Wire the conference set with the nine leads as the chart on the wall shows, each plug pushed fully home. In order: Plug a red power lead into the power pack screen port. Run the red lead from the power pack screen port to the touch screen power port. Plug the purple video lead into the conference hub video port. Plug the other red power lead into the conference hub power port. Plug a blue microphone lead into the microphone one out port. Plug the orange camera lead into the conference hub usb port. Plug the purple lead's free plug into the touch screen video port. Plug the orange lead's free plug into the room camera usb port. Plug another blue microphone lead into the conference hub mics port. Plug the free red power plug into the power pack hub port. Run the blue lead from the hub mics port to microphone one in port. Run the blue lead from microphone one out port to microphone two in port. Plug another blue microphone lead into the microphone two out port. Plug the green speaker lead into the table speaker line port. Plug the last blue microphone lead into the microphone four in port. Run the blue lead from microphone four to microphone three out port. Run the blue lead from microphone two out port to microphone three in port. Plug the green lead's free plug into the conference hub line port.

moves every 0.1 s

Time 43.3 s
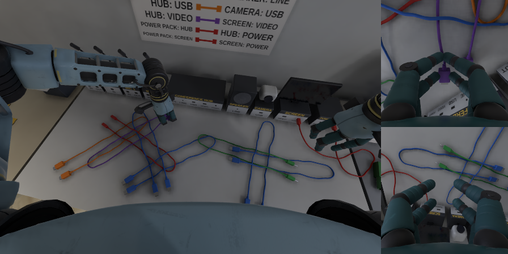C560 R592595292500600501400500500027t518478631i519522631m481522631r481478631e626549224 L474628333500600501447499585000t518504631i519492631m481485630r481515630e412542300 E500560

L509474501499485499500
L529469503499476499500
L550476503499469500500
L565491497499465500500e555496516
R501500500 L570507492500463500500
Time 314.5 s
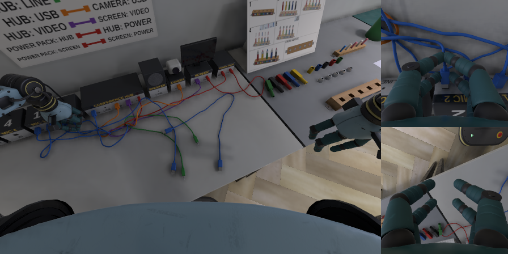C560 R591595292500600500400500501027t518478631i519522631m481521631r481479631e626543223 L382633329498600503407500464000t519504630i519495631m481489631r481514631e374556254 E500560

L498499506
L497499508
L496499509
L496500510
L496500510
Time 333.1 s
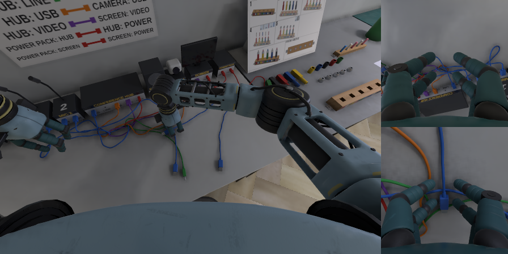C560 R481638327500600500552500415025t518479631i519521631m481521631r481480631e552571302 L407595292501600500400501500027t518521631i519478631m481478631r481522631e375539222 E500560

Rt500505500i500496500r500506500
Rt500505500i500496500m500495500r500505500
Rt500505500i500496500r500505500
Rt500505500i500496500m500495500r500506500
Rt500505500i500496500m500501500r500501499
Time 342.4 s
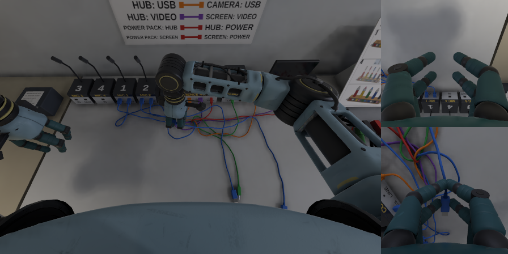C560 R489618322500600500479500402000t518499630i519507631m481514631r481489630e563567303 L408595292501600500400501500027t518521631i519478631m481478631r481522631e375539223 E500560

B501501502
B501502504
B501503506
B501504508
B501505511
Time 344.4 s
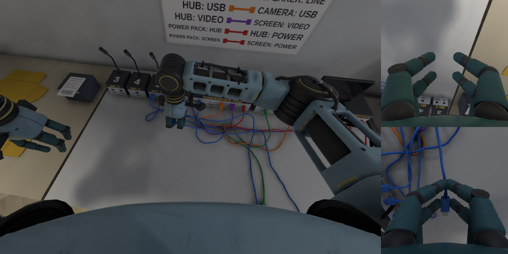C560 R489618322500600500479500402000t518499630i519507631m481514631r481489630e563567303 L408595292501600500400501500027t518521631i519478631m481478631r481522631e375539222 E500560

B500501503
hold
B501501502
B501502504
B501503507
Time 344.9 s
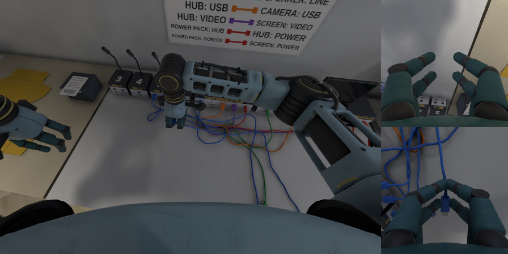C560 R488618322500600500479500402000t518499630i519507631m481514631r481489630e562567303 L407595292500600500400500500027t518521631i519478631m481478631r481522631e374539223 E500560

B501504510
B502506512
B502506513
B502507514
B502507516
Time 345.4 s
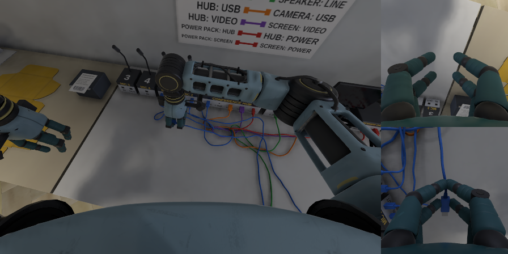C560 R488618322500600500479500402000t518499630i519507631m481514631r481489630e563567303 L407595292501600500400501500027t518521631i519478631m481478631r481522631e375539222 E500560

B503508517
B503508517
B502508517
B502508517
B502508517
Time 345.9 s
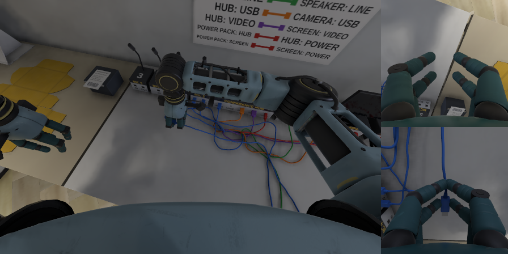C560 R489618322500600500479500402000t518499630i519507631m481514631r481489630e563567303 L407595292501600500400501500027t518521631i519478631m481478631r481522631e375539222 E500560

B502507516
B502506515
B502506513
B502505511
B502504508
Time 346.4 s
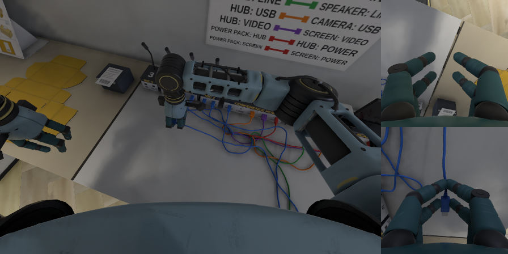C560 R489618322500600500479500402000t518499630i519507631m481514631r481489630e563567303 L407595292501600500400501500027t518521631i519478631m481478631r481522631e375539222 E500560

B501503506
B500502504
hold
B500501502
B501502503
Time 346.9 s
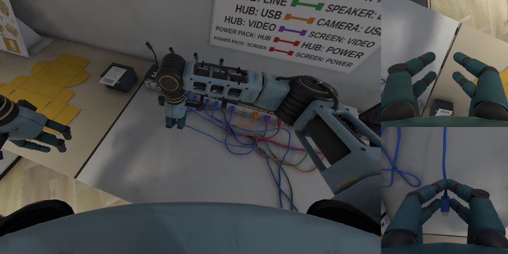C560 R489618322500600500479500402000t518499630i519507631m481514631r481489630e563567303 L407595292501600500400501500027t518521631i519478631m481478631r481522631e374539223 E500560

B501503506
B501504508
B502505511
B502506513
B502506514
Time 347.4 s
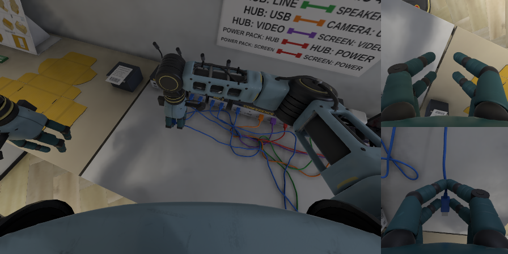C560 R488618322500600500479500402000t518499630i519507631m481514631r481489630e563567303 L407595292501600500400501500027t518521631i519478631m481478631r481522631e374539222 E500560

B502507515
B503507517
B503508518
B502508517
B502508517
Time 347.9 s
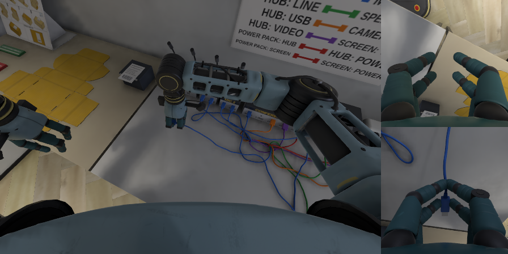C560 R488618322500600500479500402000t518499630i519507631m481514631r481489630e563567303 L407595292501600500400501500027t518521631i519478631m481478631r481522631e375539222 E500560

B502508517
B503508516
B502507515
B502506514
B502505512
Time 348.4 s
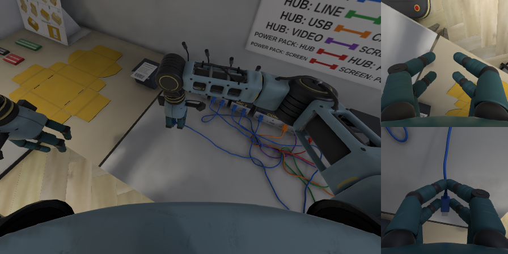C560 R489618322500600500479500402000t518499630i519507631m481514631r481489630e563567303 L407595292501600500400501500027t518521631i519478631m481478631r481522631e375539222 E500560

B502505510
B501504507
B500502505
Rt500531476
B501503507
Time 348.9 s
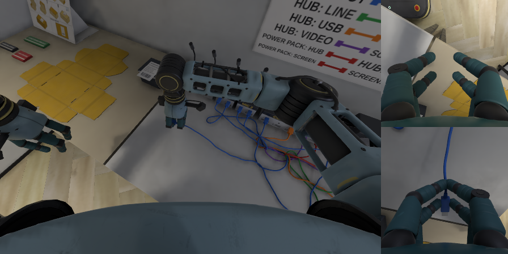C560 R489618322500600500479500402000t518499630i519507631m481514631r481489630e563567303 L408595292501600500400501500027t518521631i519478631m481478631r481522631e375539222 E500560

B503509519
B505514530
B505514531
B503509519
hold
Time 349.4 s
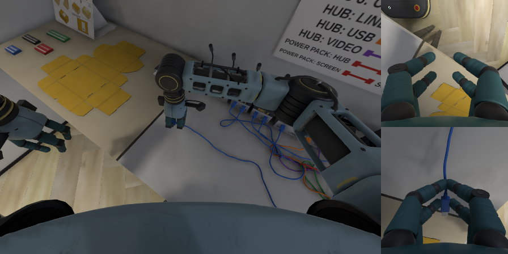C560 R489618322500600500479500402000t518499630i519507631m481514631r481489630e564567303 L408596292501600500400501500027t518521631i519478631m481478631r481522631e376538222 E500560

hold
hold
L500500500
hold
hold
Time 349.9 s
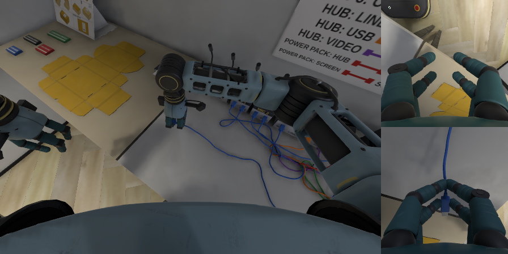C560 R488618322500600500479500402000t518499630i519507631m481514631r481489630e563567303 L407595292501600500400501500027t518521631i519478631m481478631r481522631e374539222 E500560

hold
hold
hold
hold
hold
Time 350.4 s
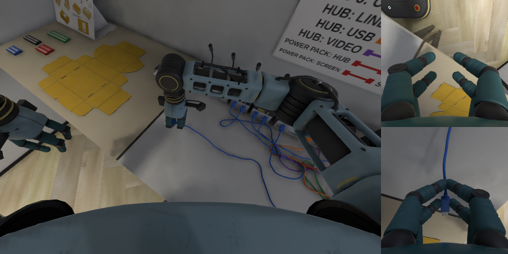C560 R488618322500600500479500402000t518499630i519507631m481514631r481489630e563567303 L407595292501600500400501500027t518521631i519478631m481478631r481522631e374539223 E500560

R505500503500507500500
R511501507500514500500
R518502512500525500500
R524503516500533500500
R528504520500541500500
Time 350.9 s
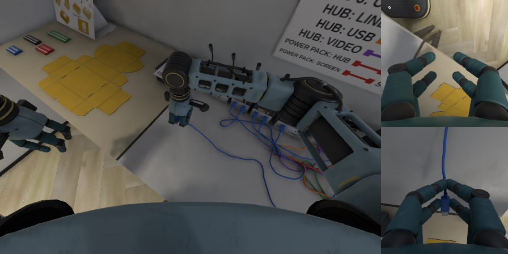C560 R493618326500600500456500410000t518499630i519507631m481514631r481489630e566568303 L407595292501600500400501500027t518521631i519478631m481478631r481522631e375539223 E500560

R531505523500545500500
R533506525500548500500
R533507526500549500500
R532509526500549499500
R531511526500549499500
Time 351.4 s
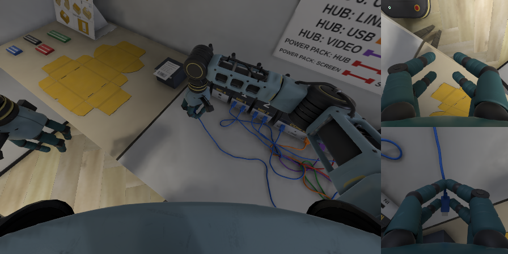C560 R507621337500600499408500460000t518499630i519507631m481514631r481489630e574571300 L407595292501600500400501500027t518521631i519478631m481478631r481522631e374539223 E500560

R530512527501549500500e509503497
R529513527501549500500
R528515527501549500500
R527516526501548500500
R524516525501540500500
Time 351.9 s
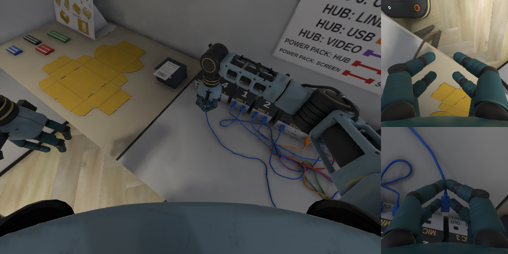C560 R519628349500600499405500532000t518498630i519507631m481514631r481489630e577573299 L407595292501600500400501500027t518521631i519478631m481478631r481522631e374539222 E500560

R521515522501529500500
R516513517501517500500
R512509512
R507505507
hold
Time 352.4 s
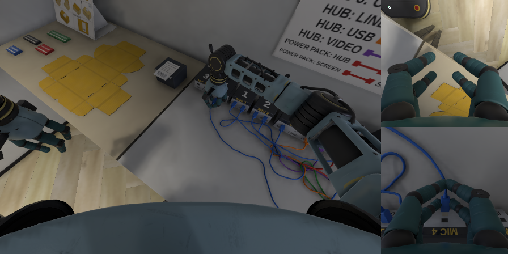C560 R525633356500600500418500557000t518498630i519507631m481514631r481489630e576574299 L407595292501600500400501500027t518521631i519478631m481478631r481522631e374539222 E500560

hold
hold
hold
hold
hold
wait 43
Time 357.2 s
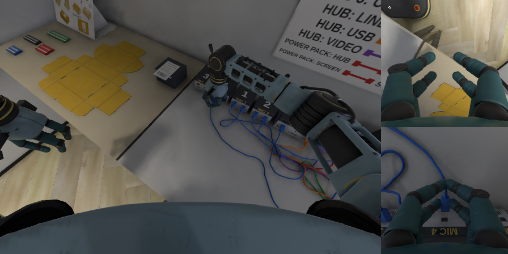C560 R525633357500600500418500557000t518499630i519507631m481514631r481489630e576574299 L407595292501600500400501500027t518521631i519478631m481478631r481522631e374539222 E500560

hold
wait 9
R503499500499498501500
R505499502497497502500
R506498503497496502500
R506499504497497502500
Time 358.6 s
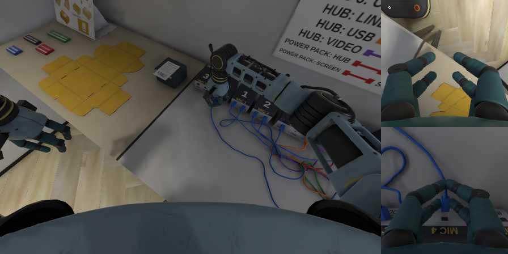C560 R526633357499600498416500554000t518499630i519507631m481514631r481489630e575574299 L407595292501600500400501500027t518521631i519478631m481478631r481522631e374539222 E500560

R505499504
R505499504
R504499504
R505499504
R504499504
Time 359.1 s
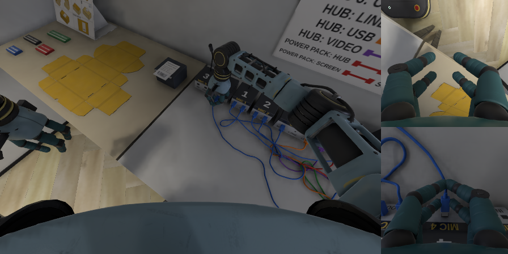C560 R528633359498600496415500553000t518499630i519507631m481514631r481489630e574573299 L407595292501600500400501500027t518521631i519478631m481478631r481522631e374539222 E500560

R504499504
R504500504
R505500505
R506500506
R506500506
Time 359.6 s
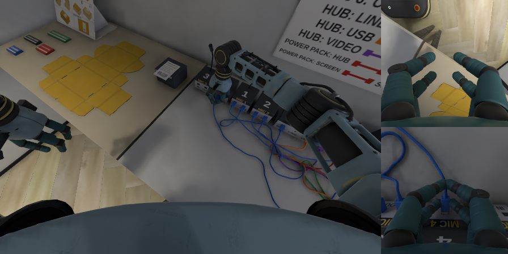C560 R529633361497600496415500553000t518499630i519507631m481514631r481489630e573573300 L407596292501600500400501500027t518521631i519478631m481478631r481522631e375539223 E500560

R507499507
R507500507
R507500507
hold
hold
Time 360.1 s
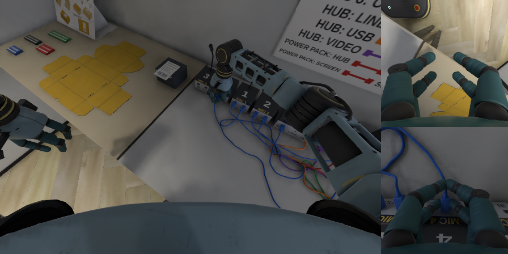C560 R530633363497600496415500553000t518499630i519507631m481514631r481489630e573572301 L408596292501600500400501500027t518521631i519478631m481478631r481522631e375539224 E500560

hold
R504500503i500457461m500456464 L507500504500503500500
R504500502t500521485i500466474m500464476r500534477 L514502509500506501500
Rt500499497i500491493m500487494r500511494 L525504512500510501500
Rt500482501i500511500m500505500r500492501 L535506512500514501500
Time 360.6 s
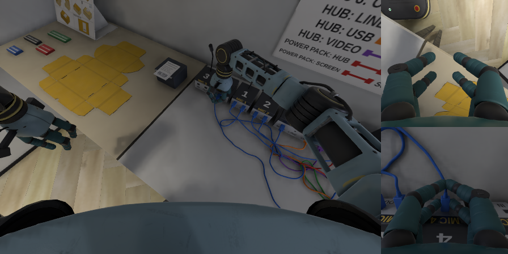C560 R530633363497600496415500553000t518497630i519507630m481514631r481488630e573572301 L411596295500600500400500506027t518521631i519478631m481478631r481522631e374541229 E500560

Rt500480501i500516501m500508500r500490501 L544508513500518500500
R503499501501500499500i500518502m500508500r500489501 L549509512500521500500
R499489497503500498500t500494500i500510501r500494500 L552509511500521499500
R496477493505500497500i500503500m500502500r500496500 L553509508500521499500
R492462486t500501500i500499500r500499500 L554509504500522499500
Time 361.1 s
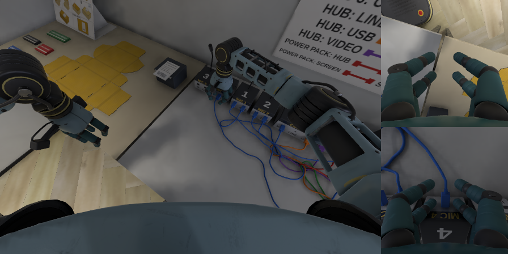C560 R530631363499600498415500553029t518478631i519523631m481522631r481478631e574571300 L429600299500600499405500531027t518521631i519478631m481478631r481522631e373551250 E500560

R490453477502499499500m500499500r500501500e516486500 L555509501501522500500
R497450464500496500500e527485496 L555509497501522500500
R511452453500492500500 L555509494501522500500e527523551
R530462445499488500500 L555509493500522499500
R545472443499486500500 L555508493500522499500
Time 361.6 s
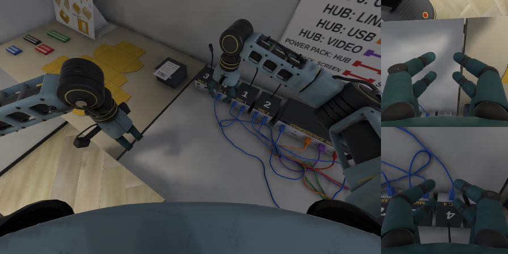C560 R531610348500600503411499546027t518479631i519522631m481522631r481478631e589566296 L454604299500600500422500563027t518521631i519478631m481478631r481522631e384562273 E500560

R555481444498486500500 L554509493500522500500
R560485445497486500500 L554509494500522500500e542511542
R561487446497486500500 L554510495500522499500e545504539
R561487446498486499500 L554509497501523499500e547500536
R560487446498486499500 L553510498501523499500
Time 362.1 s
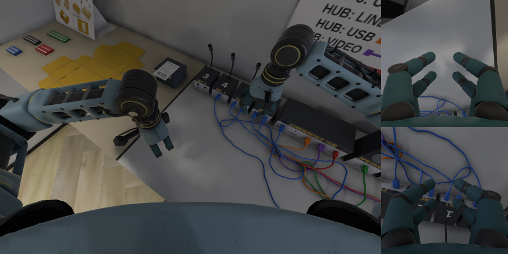C560 R555603324499600503404499527027t518479631i519522631m481522631r481478631e614562275 L477609297499600499447500585027t518521631i519478631m481478631r481522631e403567291 E500560

R560487445498486499500 L553510499501523499500
R560487445498486500500 L553510500500522499500
R559486446498486500500 L552509501500522499500
R554487450498487500500 L548508502500519499500
R547488456499489499500 L542508502501515499500
